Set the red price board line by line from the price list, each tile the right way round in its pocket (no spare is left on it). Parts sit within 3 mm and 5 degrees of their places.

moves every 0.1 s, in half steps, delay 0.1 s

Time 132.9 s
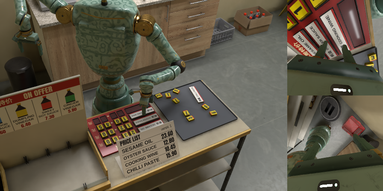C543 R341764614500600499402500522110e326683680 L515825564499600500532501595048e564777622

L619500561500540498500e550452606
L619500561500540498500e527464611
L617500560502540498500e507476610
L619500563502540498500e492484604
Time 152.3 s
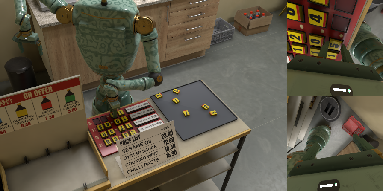C543 R341764614500600499402500522110e326683680 L462832558500600500454500589039e523791595

L500502502500500500505
hold
hold
L500498500
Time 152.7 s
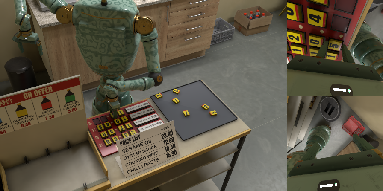C543 R341764614500600499402500522110e326683680 L462832558500600500454500589044e523791595

L500484500
L504468501
L526462502
L552464503500502500494e549484499
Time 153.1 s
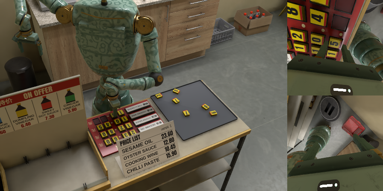C543 R341765614500600499402500522110e326683680 L464827558500600500454500589044e526788593

L582468505e575482514
L608474509500502500500e595474527
L622484509500504500500e603470544
L628494509502504500500e599470558
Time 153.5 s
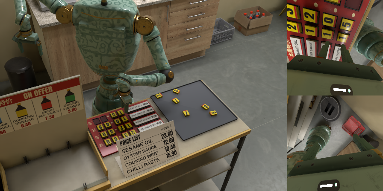C543 R341764614500600499402500522110e326683680 L486821560499600499456501590038e545783599

L632500510502504500500e594466567
L632500510500504498500e587458570
L630500510500504498500e577452571
L630500510500506498500e567452572
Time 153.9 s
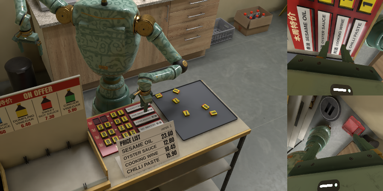C543 R341764614500600499402500522110e326683680 L514821562499600500459500591038e564775614

L630500510e555454570
L630500510500504498500e541462568
L630500508500504500500e525474566
L630500510500504500500e512486560
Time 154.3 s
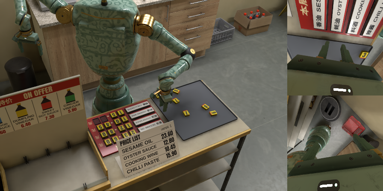C543 R341764614500600499402500522110e326683680 L542821563499600500463500593038e573767629

L630500510500504498500e503496549
L632500512500504498500e499502536
L630502512500504498500e497504524
L630504512e496504512
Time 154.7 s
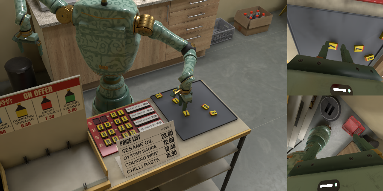C543 R341764614500600499402500522110e326683680 L570821565499600499466500594038e573766638

L630512510500504498500e496506497
L630520512e498506484
L624524511502502498500e498504473
L612526509502504498500
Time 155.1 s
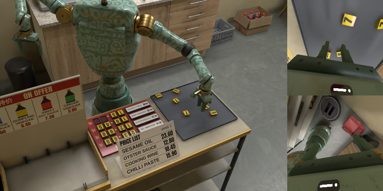C543 R341764614500600499402500522110e326683680 L598824567499600500468500595038e573767635

L588522508
L562516506
L532510504
hold
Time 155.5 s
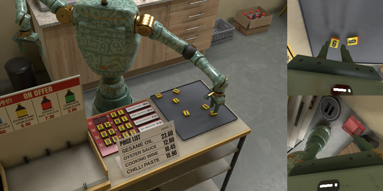C543 R341764614500600499402500522110e326683680 L613827568499600500470500595038e574765629

hold
hold
hold
hold
L500516500
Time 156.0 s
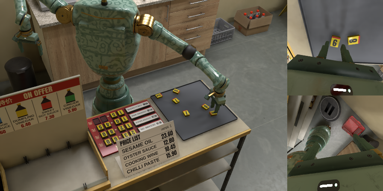C543 R341764614500600499402500522110e326683680 L612828568500600500470500595038e574765629

L502532500
L502532500
L500524502498500500462
L500512502
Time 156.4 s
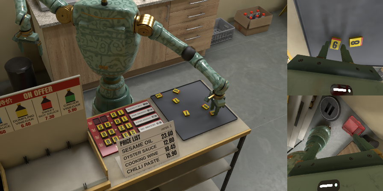C543 R341764614500600499402500522110e326683680 L613833568500600500470500595038e572768627

L500504502500500500500
hold
L500500500
L500484500
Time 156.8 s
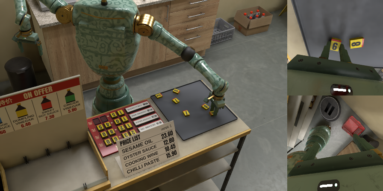C543 R341764614500600499402500522110e326683680 L613834568500600500470500595029e572768627

L496464499
L476456499500506500500
L450464497500514500500
L418478491500520500500
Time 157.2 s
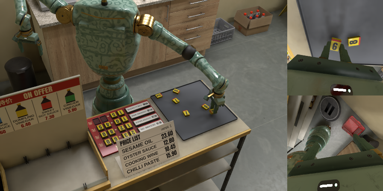C543 R341764614500600499402500522110e326683680 L609827568500600500473500596029e573766632

L393490487500526502500
L377496487502530502500e489516521
L368500488502532502500
L367500486500532502500
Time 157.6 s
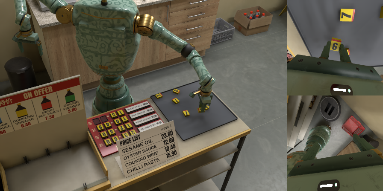C543 R341764614500600499402500522110e326683680 L586825566501600500492500600029e572769637

L367502486500534502500e495508489
L367500486500534502500e495510477
L365500486499532504500e493510465
L367500486502532502500e490510454
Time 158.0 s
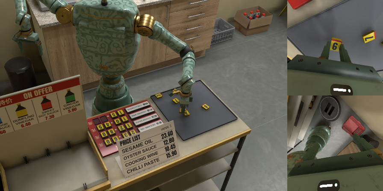C543 R341765614500600499402500522110e326683680 L557825563501600500517500599029e571770633

L367500484500532502500e484516443
L367500486500532502500e472524438
L367500486500532502500e461534434
L367498484500534502500e447540432
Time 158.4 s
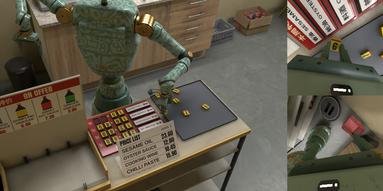C543 R341764614500600499402500522110e326683680 L529825560501600500539500592029e565775620

L367498484500534502500e433542430
L367498486500532502500e423540431
L367500486500532502500e416538434
L369500486500532502500e408534437
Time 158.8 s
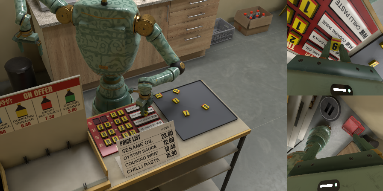C543 R341764614500600499402500522110e326683680 L500825557500600500561500580029e549784605

L369498486500532502500e401526442
L371498486500532500500e396520447
L371498486500532500500e391514453
L377500487500530502500e394508463
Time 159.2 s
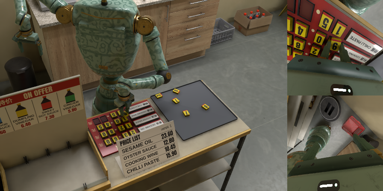C543 R341764614500600499402500522110e326683680 L472825554501600501578499562029e526788593

L388500489500526502500e403502475
L416502493498520502500e425500486
L446504497498514502500e452502495
L474510498500506502500
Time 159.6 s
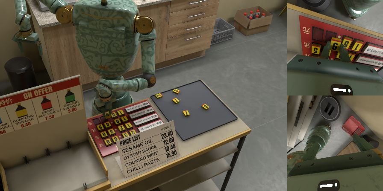C543 R341765614500600499402500522110e326683680 L451825551501600500588500547029e509788588

L494514499
L502514500
L502510500
hold
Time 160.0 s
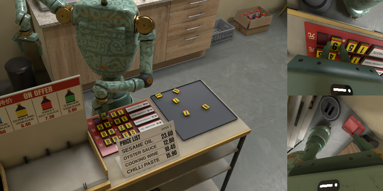C543 R341764614500600499402500522110e326683680 L449828551500600500589500546029e508789589

hold
L502500500
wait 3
L500504500
L498508498
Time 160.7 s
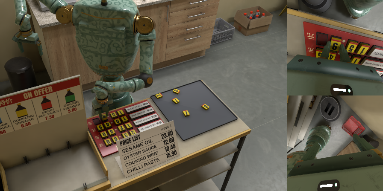C543 R341764614500600499402500522110e326683680 L449828551500600500589500546029e508789590

L498512498
L500512500
L502510502
L500506500500500500510
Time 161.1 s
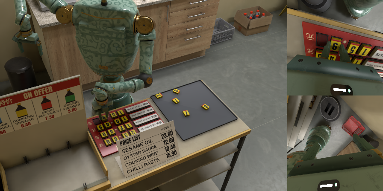C543 R341765614500600499402500522110e326683680 L449831551500600500589500546029e508790590

L500502500500500500505
L500498500
L500484500
L504470501
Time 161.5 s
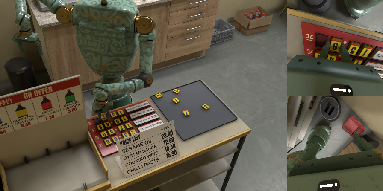C543 R341765614500600499402500522110e326683680 L449831551500600500589500546034e508790590

L526474500500498500500
L553486499500496500504
L581496497500492500500e564504517
L606498492500490500500e582500523
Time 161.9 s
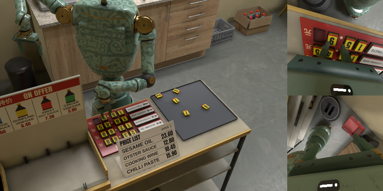C543 R341765614500600499402500522110e326683680 L456827551500600500588500548038e517789591

L623500488502488500500e593494527
L627500485500488500500e593488529
L627500485500488500500e588482532
L629498485500488498500e584478534
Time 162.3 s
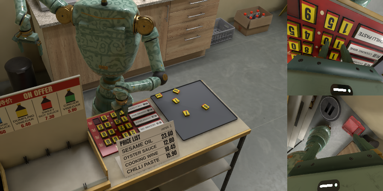C543 R341765614500600499402500522110e326683680 L482827548499600500583501556038e537787597

L631498490500486498500e578476537
L630500492500488500500e573474540
L630500497500488500500e571470544
L628500505500488498500e566468547
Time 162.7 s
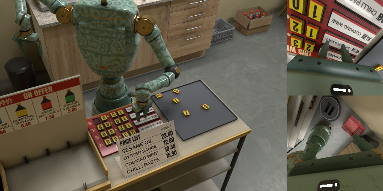C543 R341764614500600499402500522110e326683680 L511827545499600500577501563038e554781606

L627500519500488498500e563466555
L625498533500486500500e560464565
L616498552500486500500e556464578
L605500571500488498500e546466589
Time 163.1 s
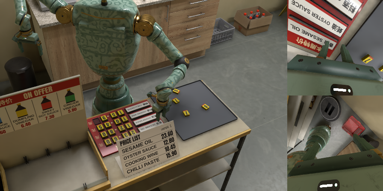C543 R341764614500600499402500522110e326683680 L538827551499600500571501571038e567773620

L587500591500488498500e532474605
L568500606500488498500e514484619
L550502620502488498500e495492626
L537502626502488500500e478494632
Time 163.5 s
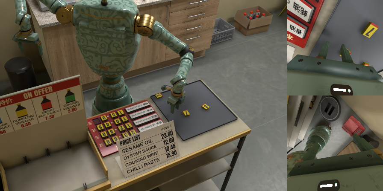C543 R341764614500600499402500522110e326683680 L556826571500600499564501577038e570770646

L523502630502486500500e462494634
L512502633502486498500e448490632
L503502628502488498500e437484625
L498502617502488500500e429484609
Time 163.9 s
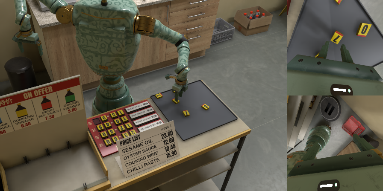C543 R341764614500600499402500522110e326683680 L561826598500600499557501582038e560767674

L495504592502490500500e424498583
L495506566502494500500e430512553
L495504534e456512526
L496502512
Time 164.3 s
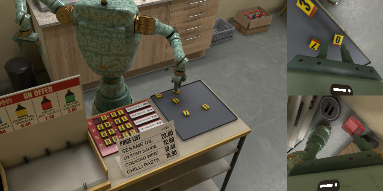C543 R341765614500600499402500522110e326683680 L560827616500600500552500586038e546768687

hold
hold
L500518498
L500536498
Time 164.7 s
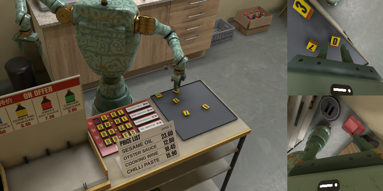C543 R341764614500600499402500522110e326682680 L560828616500600500552500586038e545769687

L500534498
L500524500500500500462
L500512500
hold
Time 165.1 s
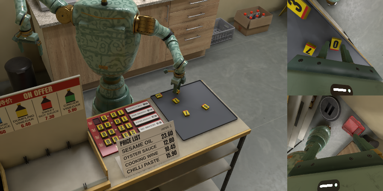C543 R341764614500600499402500522110e326682680 L560834616500600500552500586029e543771686

hold
L500500500
L500484500
L498466498500498500500e512488504
L489458478500488500500
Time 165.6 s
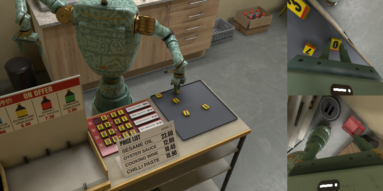C543 R341764614500600499402500522110e326683680 L560832616500600500552500586029e544770686

L478464455500474500500
L461476430500458500500
L445486412500446500500e556524415
L430494404500440500500e551532396
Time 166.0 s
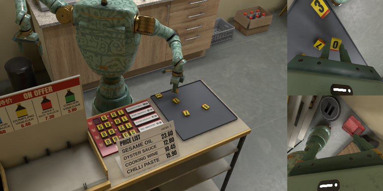C543 R341764614500600499402500522110e326683680 L554825604500600500530500595029e555772674

L420498404500436502500e544532385
L411498411498434502500e532528381
L402498420498434502500e516528379
L395498429498434502500e500528379
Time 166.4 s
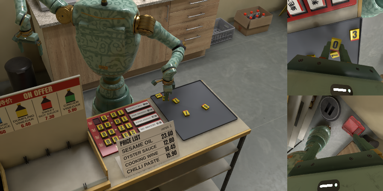C543 R341764614500600499402500522110e326683680 L536825585500600500483500599029e563778648

L390500436500432502500e482532380
L385500444500432502500e461536388
L380500449498434502500e444536395
L377498457498434502500e431534402
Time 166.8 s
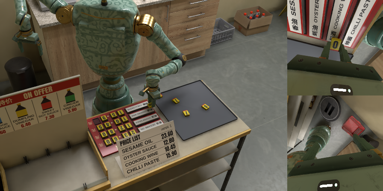C543 R341764614500600499402500522110e326682680 L512825571501600500438501579029e556785623

L374498461499434504500e431524402
L374500463499434504500e426514403
L374500463499434504500e422504407
L372498464497434504500e413500413
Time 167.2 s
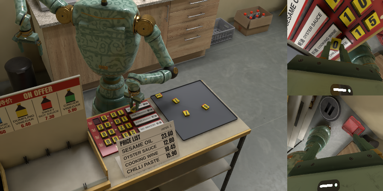C543 R341764614500600499402500522110e326683680 L486825563501600500409501540029e540788602

L372498464498434502500e399502430
L374498463500434502500e386502446
L376496459499436504500e380500459
L383498458497438504500
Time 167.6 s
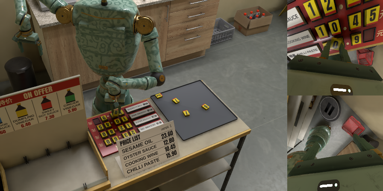C543 R341764614500600499402500522110e326682680 L460825554502600500400502492029e517788589

L395498459498444502500
L419500469500458502500
L446504479499472504500
L471508490497486504500
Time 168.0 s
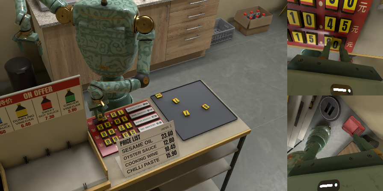C543 R341765614500600499402500522110e326682680 L441825546502600500410502457029e499785584

L488512498
L495514503
L497510504
L500504502
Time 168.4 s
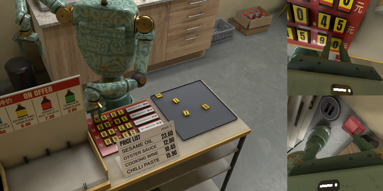C543 R341764614500600499402500522110e326683680 L439828545501600499411500454029e498785585

hold
L500500500
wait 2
L497504504
L497510506
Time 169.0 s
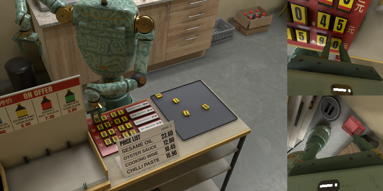C543 R341764614500600499402500522110e326683680 L439828545500600499411500454029e498785585

L499514504
L500514502
L500510500
L500506500500500500510
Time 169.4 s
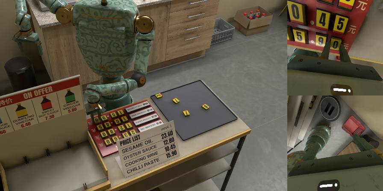C543 R341764614500600499402500522110e326683680 L438831546500600500411500454029e498786586

L500502500500500500505
hold
L500500500
L502496500
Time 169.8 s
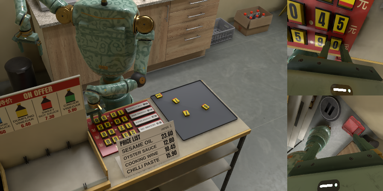C543 R341765614500600499402500522110e326683680 L438832546500600500411500454034e498786586

L502484500
L500468500
L498454502
L497444504500500500540
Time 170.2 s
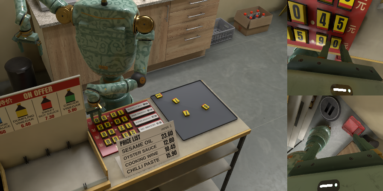C543 R341764614500600499402500522110e326683680 L438827546500600500411500454034e498785585

L495422509500500500540e504472468
L492400513500500500540e521438434
L492392515502500500540e532404412
L494396513e530388413
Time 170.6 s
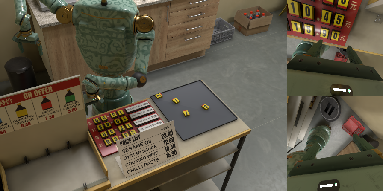C543 R341764614500600499402500522110e326682680 L437809548500600499411499454093e502773572

L496416512e521402436
L499440510e512426459
L499468506e505458478
L500488502
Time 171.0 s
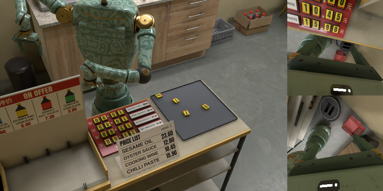C543 R341765614500600499402500522110e326683680 L436793550500600499411500454110e505757563

hold
hold
hold
hold
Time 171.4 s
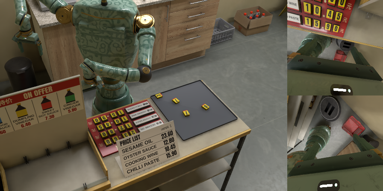C543 R341764614500600499402500522110e326683680 L436793551500600500411500454110e505757562

hold
hold
hold
hold
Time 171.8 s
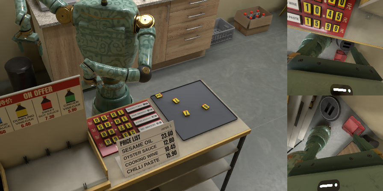C543 R341764614500600499402500522110e326683680 L436793551500600500411500454110e505757563

hold
hold
hold
hold
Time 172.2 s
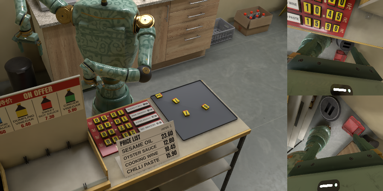C543 R341764614500600499402500522110e326683680 L436793551500600500411500454110e505757563

done
